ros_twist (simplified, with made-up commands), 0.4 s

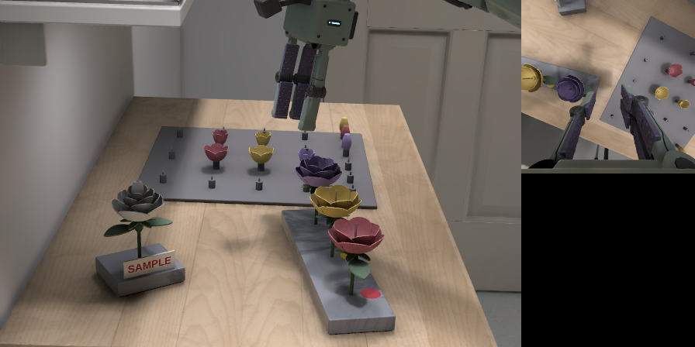R 659 78 993, 15 9 -98, 40 -91 -2, 41. Base. Camera 702 1134 1327, 0 -93 -37, -100 -1 3

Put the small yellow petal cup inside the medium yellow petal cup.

twist: {linear: {x: 0.073, y: -0.209, z: -0.076}, angular: {x: -0.13, y: 0.27, z: -0.19}}
gripper: {position: 0.041}
cmd_vel: {linear: {x: 0.000, y: 0.000}, angular: {z: 0.000}}
